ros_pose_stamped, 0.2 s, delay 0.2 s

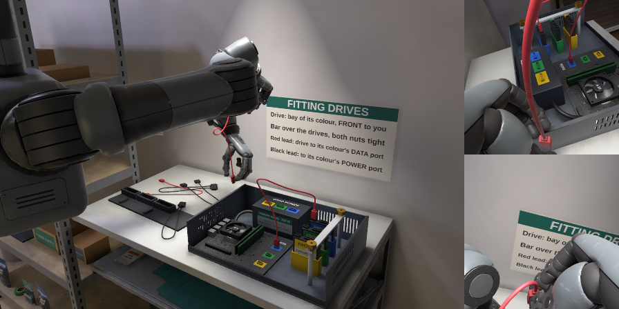R 696 154 376, -3 37 -93, 99 14 3, 0, tips 17 39 123, 24 55 126, 6 44 120, -14 43 56. L 650 195 143, -37 0 -93, -46 87 18, 26, tips 17 -25 124, 25 -68 125, 6 -68 124, -13 -40 67. Base. Camera 10 -790 636, 51 79 -34, 83 -55 -3
right_pose: {position: {x: 0.6965, y: 0.1541, z: 0.3760}, orientation: {x: -0.643, y: -0.742, z: -0.134, w: 0.133}}
right_gripper: {position: 0.0000}
right_thumb: {thumb_x: 0.0167, thumb_y: 0.0394, thumb_z: 0.1233}
right_index: {index_x: 0.0242, index_y: 0.0552, index_z: 0.1263}
right_middle: {middle_x: 0.0056, middle_y: 0.0438, middle_z: 0.1196}
right_ring: {ring_x: -0.0135, ring_y: 0.0426, ring_z: 0.0565}
left_pose: {position: {x: 0.6500, y: 0.1947, z: 0.1428}, orientation: {x: 0.249, y: -0.950, z: -0.047, w: 0.181}}
left_gripper: {position: 0.0260}
left_thumb: {thumb_x: 0.0171, thumb_y: -0.0254, thumb_z: 0.1236}
left_index: {index_x: 0.0254, index_y: -0.0678, index_z: 0.1246}
left_middle: {middle_x: 0.0056, middle_y: -0.0679, middle_z: 0.1245}
left_ring: {ring_x: -0.0131, ring_y: -0.0404, ring_z: 0.0670}
base: {forward: 0.0000, left: 0.0000, turn_left: 0.000}

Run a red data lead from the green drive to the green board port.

right_pose: {position: {x: 0.6961, y: 0.1545, z: 0.3760}, orientation: {x: -0.643, y: -0.742, z: -0.134, w: 0.133}}
right_thumb: {thumb_x: 0.0268, thumb_y: 0.0764, thumb_z: 0.1033}
right_index: {index_x: 0.0222, index_y: 0.0203, index_z: 0.1073}
right_middle: {middle_x: 0.0056, middle_y: 0.0349, middle_z: 0.1133}
right_ring: {ring_x: -0.0134, ring_y: 0.0426, ring_z: 0.0564}
left_pose: {position: {x: 0.6546, y: 0.1921, z: 0.1417}, orientation: {x: 0.246, y: -0.950, z: -0.057, w: 0.184}}
left_gripper: {position: 0.0124}
left_thumb: {thumb_x: 0.0171, thumb_y: -0.0326, thumb_z: 0.1236}
left_index: {index_x: 0.0251, index_y: -0.0594, index_z: 0.1247}
left_middle: {middle_x: 0.0056, middle_y: -0.0595, middle_z: 0.1246}
left_ring: {ring_x: -0.0131, ring_y: -0.0404, ring_z: 0.0671}
